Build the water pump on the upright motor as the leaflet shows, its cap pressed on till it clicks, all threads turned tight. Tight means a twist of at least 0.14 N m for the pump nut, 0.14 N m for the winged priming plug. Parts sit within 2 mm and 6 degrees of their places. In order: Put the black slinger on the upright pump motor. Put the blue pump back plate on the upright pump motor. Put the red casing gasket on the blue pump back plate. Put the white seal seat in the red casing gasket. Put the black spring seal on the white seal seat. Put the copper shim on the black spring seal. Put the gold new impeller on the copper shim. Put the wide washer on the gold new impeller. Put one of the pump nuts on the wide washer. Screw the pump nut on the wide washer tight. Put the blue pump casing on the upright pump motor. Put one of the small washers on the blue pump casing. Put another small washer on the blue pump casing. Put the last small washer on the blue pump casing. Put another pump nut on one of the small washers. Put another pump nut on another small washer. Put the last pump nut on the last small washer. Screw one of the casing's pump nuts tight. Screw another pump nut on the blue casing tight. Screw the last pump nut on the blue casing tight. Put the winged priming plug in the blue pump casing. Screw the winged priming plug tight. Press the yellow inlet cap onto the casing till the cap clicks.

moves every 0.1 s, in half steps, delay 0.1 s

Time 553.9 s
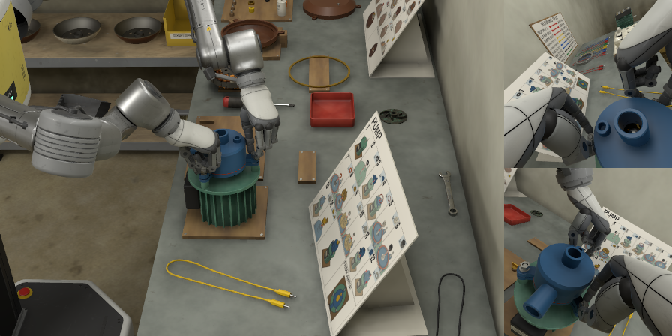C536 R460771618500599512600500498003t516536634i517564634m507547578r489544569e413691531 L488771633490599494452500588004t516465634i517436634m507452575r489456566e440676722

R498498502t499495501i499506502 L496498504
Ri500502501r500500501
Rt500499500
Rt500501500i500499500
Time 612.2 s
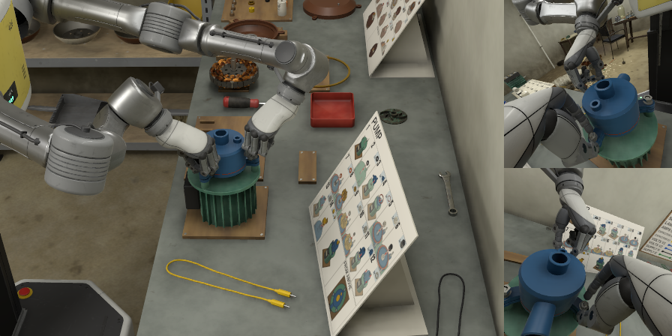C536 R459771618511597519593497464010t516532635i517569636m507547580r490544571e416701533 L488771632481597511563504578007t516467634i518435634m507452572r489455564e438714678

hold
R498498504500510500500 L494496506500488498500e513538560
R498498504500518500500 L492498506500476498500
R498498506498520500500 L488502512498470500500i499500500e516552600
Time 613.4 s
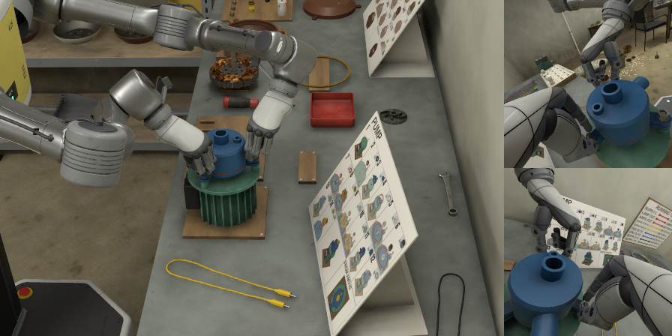C536 R459771618515598516583496445002t516537635i517563636m507547580r490544571e421702539 L487771633479598505537503593004t516463635i517433635m506453580r489457571e441727704

Rt501511497i501491497r500500498 Lt501491497i501508498m500500498r500499498
Rt501510497i502490497m500500497r500500497 Lt501492498r500499497
Rt501511497i502489497 Lt500493498i500505498m500500498
R498502502t501512497i502488496m500500498r500500498 Lt501492498i501506499r500500498
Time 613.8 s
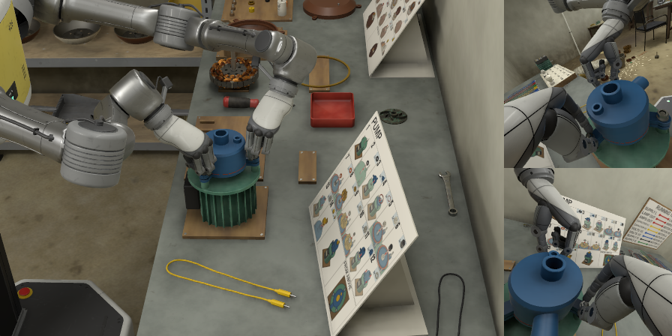C536 R459771618515598516583496445001t517539634i517563636m507548577r490544568e421702539 L487771633479598505537503593000t517461634i517436634m507453577r489456568e441727704

Rt501513496i502487495m500500498 L496500500t501491497i501507498m500500498
R498504502t501514496i502486495r500500498 L496502500t500490497i501508498r500500499
Rt501515495i502484494m500500498 Lt501488496i501509497m500500498r500500499
Rt502516495i503484494 Lt501486496i502510497
R498504500500506500500t501517494i503482493 L496502502500502500500t501485495i502511496r500500499
R498504500500514500500t501518494i503481493 L496502500500508500500t501484495i502512496m500500499
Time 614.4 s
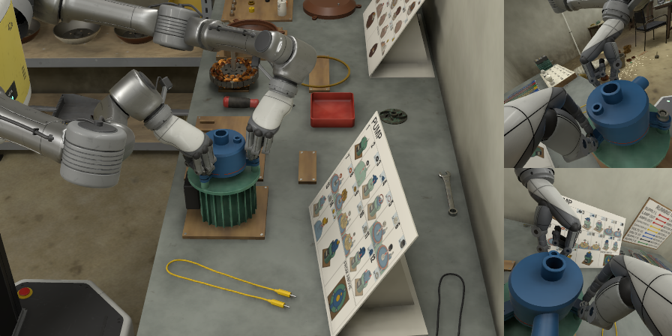C536 R459771618515598516582496443000t517539634i517563635m507548575r490544566e421703540 L487771633479598505538503593000t517460634i518436635m507453575r489456567e441727704

R498504502500520500500t501519493m500500499r500501499e514506522 L496502500500512500500t501484494i502514495r500500499
R498504502500524500500t502520493i504480492 L496502500500514500500t501483494i502515495m500500499
R498504502500526500500t502522492i504479492m500500499 L496502500500514500500t502481493i503516494m500500499r500499499
R498504502500524502500t502523491i504478491m500500499 L496502500500514500500t502480493i503517494r500499499
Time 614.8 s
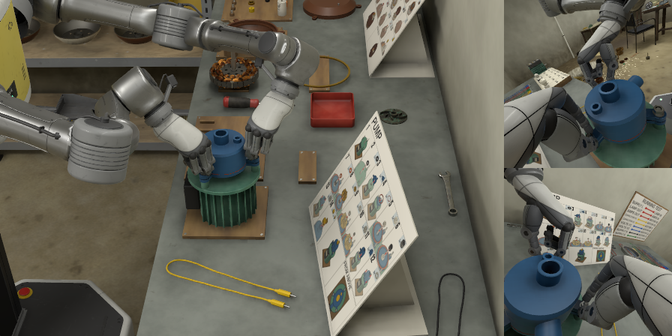C536 R459771618518597514572496431000t517539634i519562636m507548574r490545565e424704544 L487771633479598507546504589000t517460634i517436635m507453574r489456566e441725699

R498504504498524502500t502524491i502477490m500500499r500500499 L496502500500514500500t502479492i503518493m500500499
R498504504498524500500t503525490i500476489m500500499 L496502500500516500500t502478491i503519492m500500498r500500499
R500502504500524500500t503525490i498475488m500500499e514510528 L496504500500516500500t502477491i503520492
R498504502500524500500t504526489r499500499 L496504500500514500500t502476490i504522491r500500499
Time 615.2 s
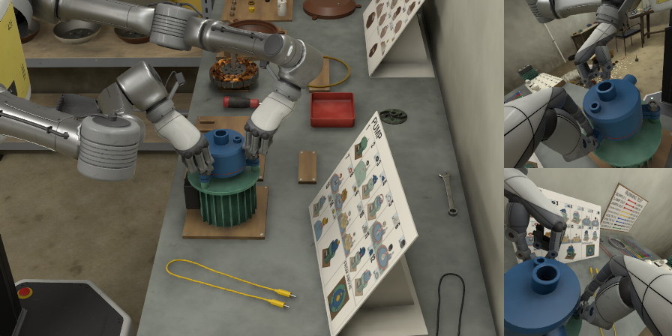C536 R459771619520598510558497418000t517539634i519562636m507548572r490545564e426706549 L487771633480598508556504583000t517460634i517436635m507453572r489455564e441721693

R498504502498524500500t504528488i503473487m500500499 L494504500502514498500t502475490i504523490
R496504502498526500500t504529487e514502530 L494504500502516498500t503475489i505524489r500500499
R496504500500520502500t504530487i504472486m500500499r500501499e510492522 L494504500502512500500t503473489i505525489m500499499
R496504500500510502500t505530486i504470485m500500499 Lt502473488i505527488
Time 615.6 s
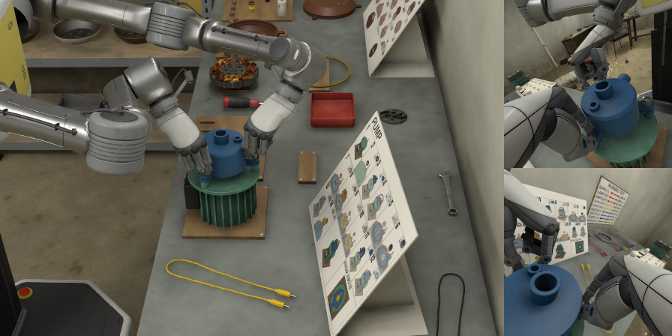C536 R460771619521598507545497411000t517540634i519562636m507548571r489545563e429706554 L488771633480597510562504578000t517459634i517435635m507452572r489455563e439716684

Rt502515495i501484494 L492504500502504498500t501486495i503514495
Rt500499500i501500500m500500501r500499501 Lt500501500i500501500m500501501
Ri501501500m500500501 L490504502i499500500
Rt500498500 Lt500501500i500499500
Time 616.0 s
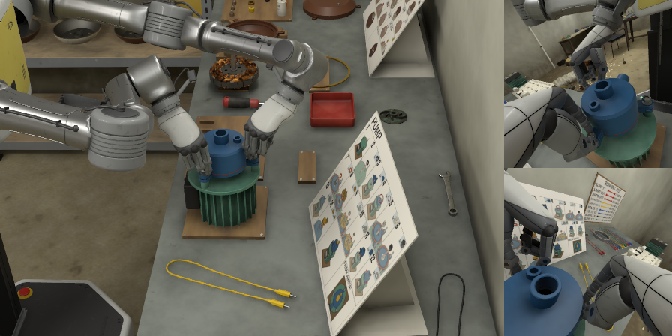C536 R460771619521598507544497411001t517539634i519564636m507548572r489545564e429705554 L488771633481598511563504578001t517461634i517435635m507453572r489455563e439715682

Ri500500499 Li500498500
Rt500498500i500501500 Lt500501500
Rt499495500i499504500 L492502502t499503500i499496500
Rt499493500i498506500m500499504r500499503 Li499496500
Rt499493500m500499506r500499505 Li499496500
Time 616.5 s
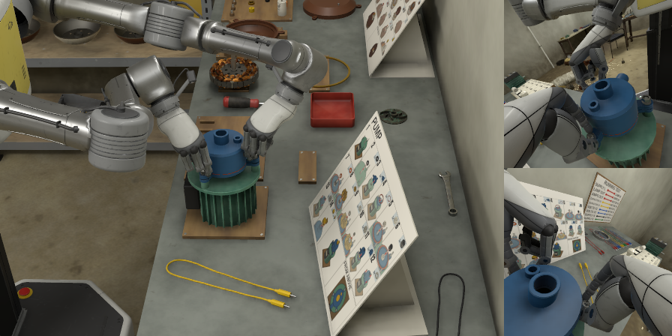C536 R459771619521598507544497410006t516535634i519567636m507548572r489545564e429706554 L488771632481598511563503577004t516463634i517432635m507453572r489455563e439715682

R498500500t500497500i498503499m499500506r500499506 Lt500502500i500499500
R498496500500478500500t500501500i498499500m499500502 L492500504i500502500
R500494498500440500500i499498500m500500502e473476444 L492496504i500503500
R500492496500412500500m500500502r500500501 L490494502
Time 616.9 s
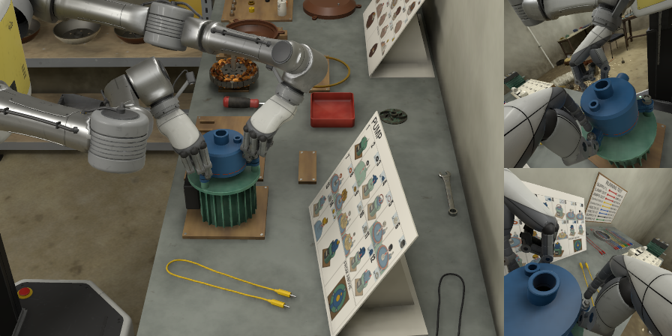C536 R459772619519598509554497416011t515532634i516570635m507547578r489543570e427704549 L488771633481598511563503577007t516465634i516431635m507453572r489455563e439715683

R500494496502400500500e436470403 L490494502
R500494496502420498500 Lt500499500
R498494498502458498500 Lm500500501r500500501
Lt500502500m500500502r500501504
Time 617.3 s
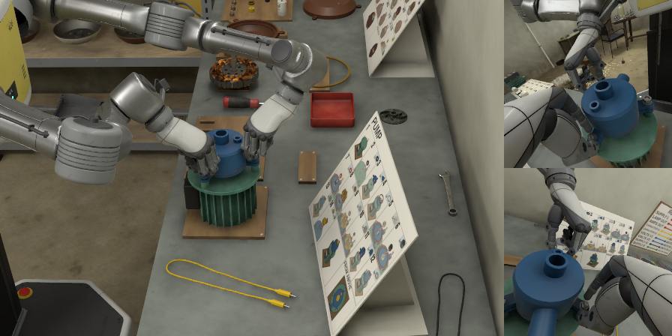C536 R459771618511598518592497462009t516533634i517569635m507547580r489543571e417699535 L488771632481598511563503577006t516465634i516432635m507453572r489455563e439716683

hold
Lm500500502
Li500499500m500500502r500500502
Lm500499504r500500503
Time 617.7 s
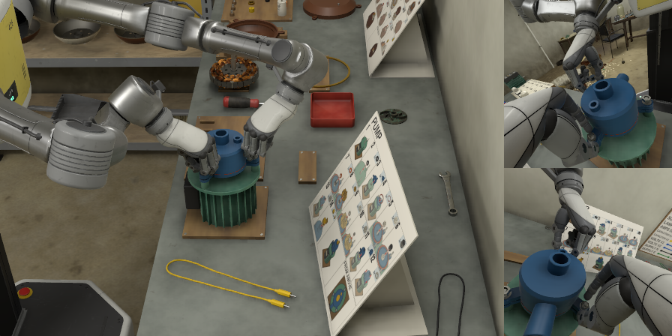C536 R459771618511598519593497463009t516533634i517569635m507547580r489543571e416699534 L488771632481598511563503577008t516467634i517432635m507453574r489456567e439716683

L488496504
Lm500500502r500500502
R498500504 Lm500500502
L492498506
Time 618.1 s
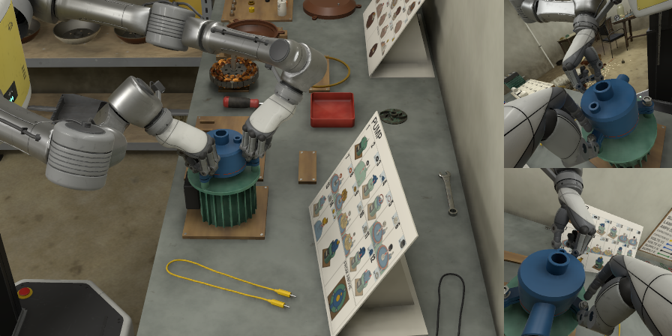C536 R459771618511598519593497463009t516533634i517569635m507547580r489543571e416699534 L487771632481598511563503577009t516467634i516431635m507453578r489456570e440717685

Lm499500502
hold
hold
Li500501501
hold
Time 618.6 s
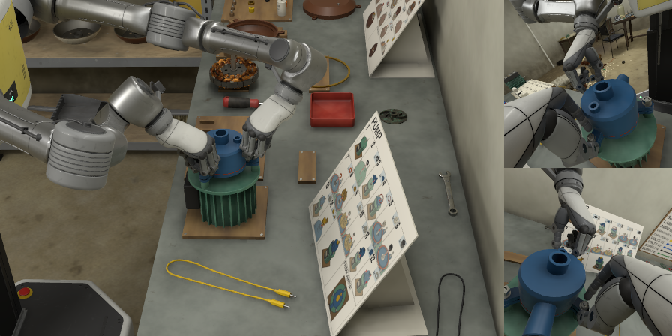C536 R459771618511598519593497463009t516533634i517569635m507547580r489543571e416699534 L487771632481598511563503577009t516467634i516431635m506453580r489456570e440717686

hold
hold
hold
Li500502499
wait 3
R498498502500504500500 L494498504498496500500
R496498502500524498500 L498498504498472500500i500500499e509520564
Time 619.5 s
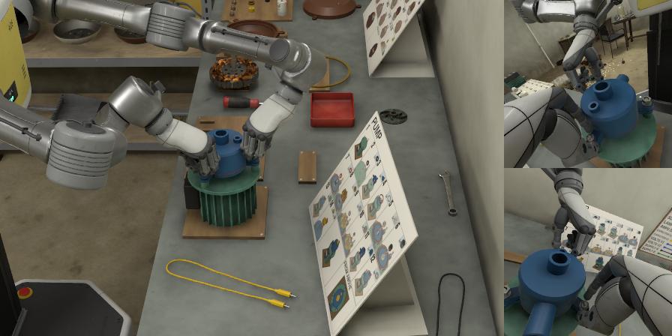C536 R459771618511598519592497462009t516533634i517569635m507547580r489543571e417699534 L487771632481598511562504578008t516467634i516433635m506453580r489456570e440717686

R496500504500544498500i500498500 L498500506500452500500i500502500r500500501
R496500508498534498500t500504500i500495500e529508536 L496502510498462500500t500497500i500504500
R498500504498514500500 Li500503501
Ri501495500 L494498498498496500500t500497501i500499500
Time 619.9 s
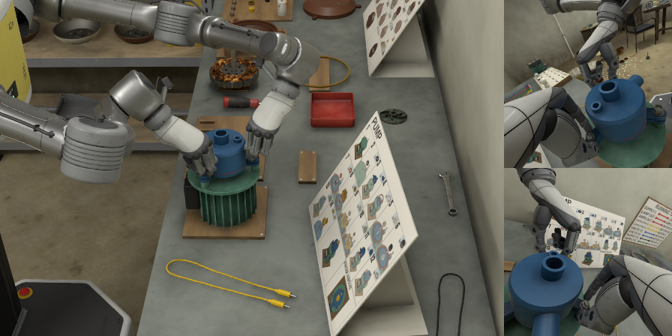C536 R459771619516598516582496443005t516535634i517565636m507547580r489543571e421701540 L488771633479598506542504590005t516465634i517434636m506453580r489456571e441723702

Rt500503501i500500499 Lt500497501
Rt500506498i501492497 Lt500501500i500501499
Rt501507498i501493498m500500499r500500499 Lt500493498i501510498m500500499r500500499
Rt500507498i501492499m500500498r500500498 Lt500493497m500500498r500500498
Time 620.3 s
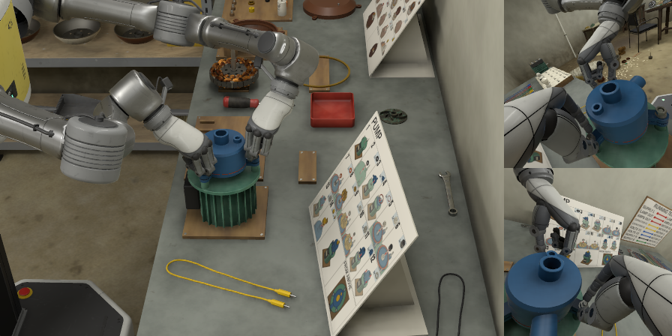C536 R459771618515598516582496443002t516537634i517563635m507547579r489543570e421701540 L487771633479598505542504591003t516464634i517437635m506453579r489456571e441723702

Rt500506498m500500497 L498500502t500494498i501507498m500500498r500500497
R498502504t500508498i501492498r500501498 L498502502t500494498i501507498m500500498
R498504504t501510497i502490496m500500498 Lt500493499i501508498
Rt501511497i502488496m500500498r500500498 Lt500492498i501509498m500500498r500500499
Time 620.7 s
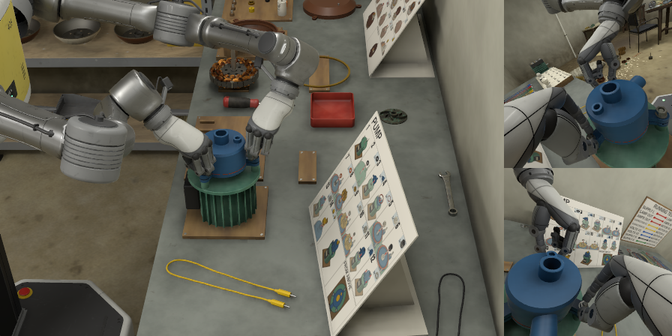C536 R459771618516598516582496443001t516537634i517562635m507547577r489544568e421701540 L487771632479598505542504591001t516463634i517438635m506453577r489456568e441723702

R498504504500502500500t501512497i502487496 Lt501491498i502510497r500500499
R498504504500510500500t501513496i502486495r500500499 L496504502500504500500t501489497i502512496m500500498
R498504504500518500500t501514496i503485495m500500499r500501499 L496504502500510500500t501487496i502513495r500500499
R496504504500524502500t501515495i503484494m500500499 L496504502500512500500t501486496i502514495
R496504504500524502500t501516495i503483494r500500499 L496504502500512500500t501485495i503515494m500500499r500499499
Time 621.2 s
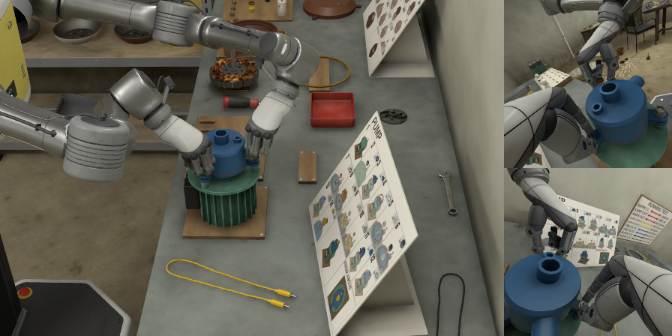C536 R459771618517597514576496436001t516538634i518561636m507547575r489544566e423702543 L487771632479598506546504589001t516463634i517439635m506452575r489456567e441722699

R498504504500524500500t501517494i502482492m500500499 L496504504500512500500t501484495i503516494r500499499
R498504504498524500500t501518494i502481492m500500499r500500499e518508530 L496504502500512500500t501483494i503517493m500500498r500500499
R498504506498524500500t502519493i503480491m500500499 L496504502500512500500t502482494i503518493r500500499
R496504506500524500500t502520492i504480491m500500499 L498504502500512500500t501481493i503519492r500500499
